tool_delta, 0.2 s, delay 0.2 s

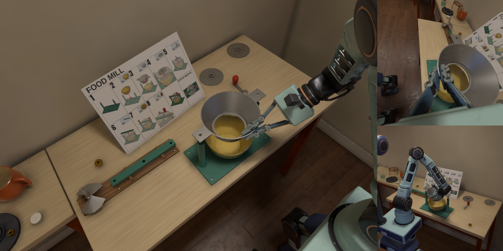R 132 652 413, -75 65 -15, -54 -46 71, 4. Base. Camera 850, -7 82 57, 100 8 0

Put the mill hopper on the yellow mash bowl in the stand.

R490492511497501500496 B500500500
